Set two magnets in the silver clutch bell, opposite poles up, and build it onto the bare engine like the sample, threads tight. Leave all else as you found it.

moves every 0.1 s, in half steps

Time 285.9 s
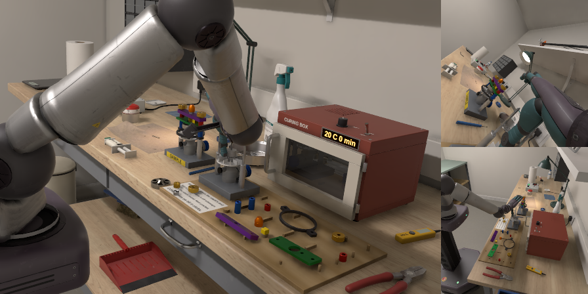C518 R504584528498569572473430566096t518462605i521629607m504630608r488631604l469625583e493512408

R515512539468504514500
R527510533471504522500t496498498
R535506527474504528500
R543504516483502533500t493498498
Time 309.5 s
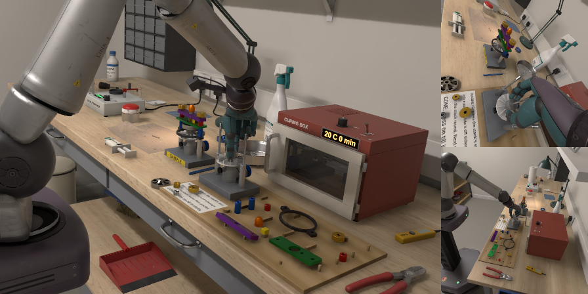C518 R514595513500600500508500600025t515526624i524565625m506567625r490540566l478539560e468494427

Rt500503500i500498500m500495500
Rt500503500i499501500m500495500
Rt500503501m500500499
Rt500504500m500501499
Rt500505500
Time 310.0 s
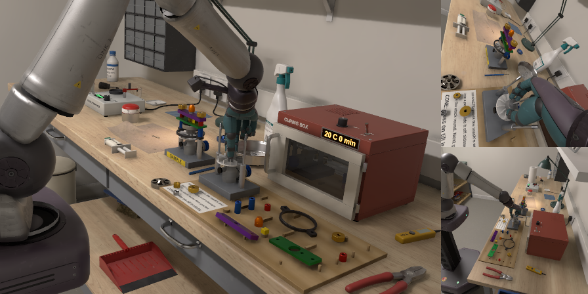C518 R514594513500600500506500600021t515530625i523566625m506566625r490540566l478539560e469495427

Rt500501500
Rt501510497i500494499m500494498r500500499l501500499
Rt502520493i499489497m499489496r500500497l501500497
Rt503527488i498486495m499486494
R499498499t503526489r500500497l501500497
R499498499500510500500t503526490i498487496m500486495r500500497
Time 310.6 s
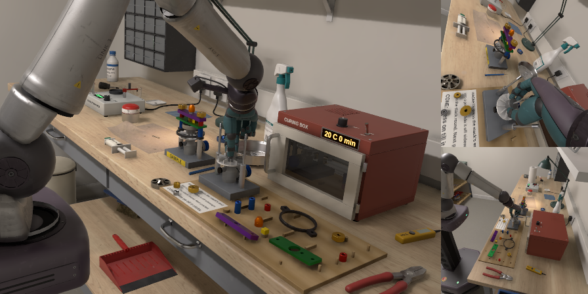C518 R514595512500600500506500600017t515533624i523564625m505565625r490540563l479539556e469495427

R499498499500522500500r500500497l500500498
R499498499500536500500t503526489m500487495r500500497l500500498
R499498499500546500500
R499498499500552500500r500501497l500501498
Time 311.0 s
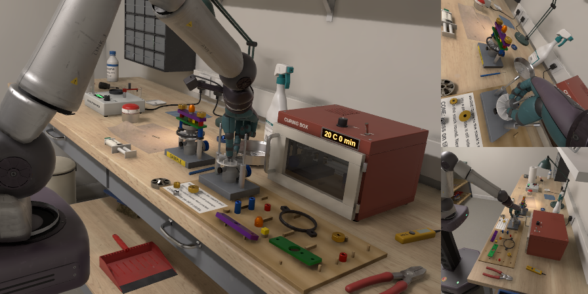C518 R514595512500600500521500598017t515533624i524564625m506564625r490540560l479539554e465493428

R499498499500554500500
R499498499500550500500
R499498499501542499500r500501499l500501499
R499498499501528499500
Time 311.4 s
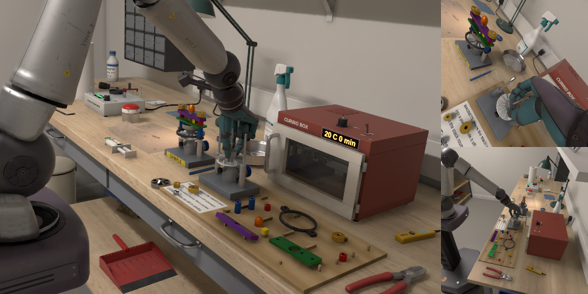C518 R514595513499600500547500588017t515533624i524564625m506564625r490541557l479541552e457491433

hold
Rr499501499l500501499
hold
hold
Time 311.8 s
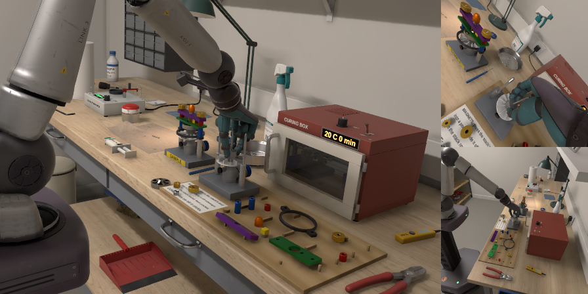C518 R514595513500600501553499585017t515533624i524564625m506564625r490542556l478542551e454490434

hold
Rt501514496i499493498m500493497
Rt500499500i500499500m500499500
Rt500498500i500502500m500502500
R500498497t500497500i500504500m500504500
Rt500493500i500507500m500507500r500500502l500499501
Rt500492500r501497503l501498505
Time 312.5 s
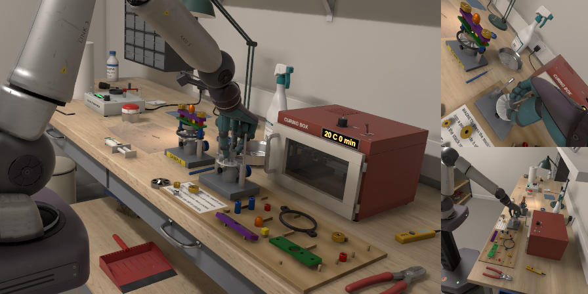C518 R514595513500600501553500585026t515527624i524569625m506569625r490542557l478542551e454490434

Rt500495500i500502500m500502500r500499506l500499503
Rr500499504l501499505
R500500497500492500500r500499503l500500503
R498500496499478501500r500500502l500500502
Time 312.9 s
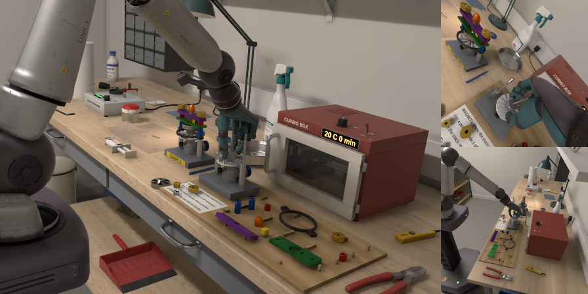C518 R514594513500600501553500585034t515522624i524571625m506571625r490540562l478540556e455490434

R500500497499460501500r500500502l500500502
R500498497500442500500r500500502
R501496499501434499500r500500502
R500496497503436500500l501499501
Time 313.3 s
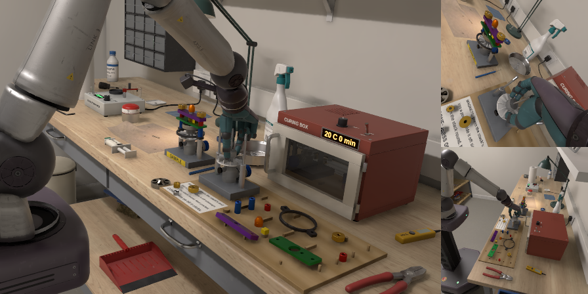C518 R514595513500600499528501596034t515522624i524571625m506571625r490539565l478540559e463492429

R500494497503450500500t500505500i500496500m500495500r500501501
R500496497
Rt500505500i500495500m500495500
R499498499500494500500t500504500i500495500m500495500
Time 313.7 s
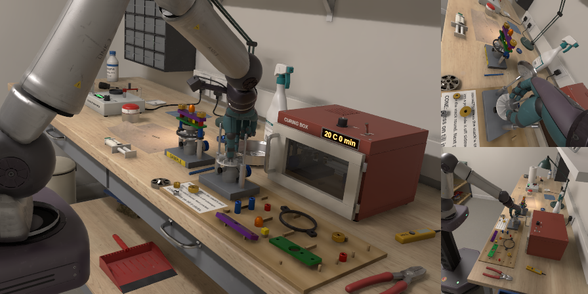C518 R514594513500600500507500600024t515527624i524567625m506566625r490540566l479539560e469495426

Rt500504500i500495500m500495500
Rt500504500i499500500m501500500
Rt500501500i500499500m500498499
Rt501510497i499494498m500493497r500500499l500500499
Rt502520493i498488496m499487495r500500497l500500497
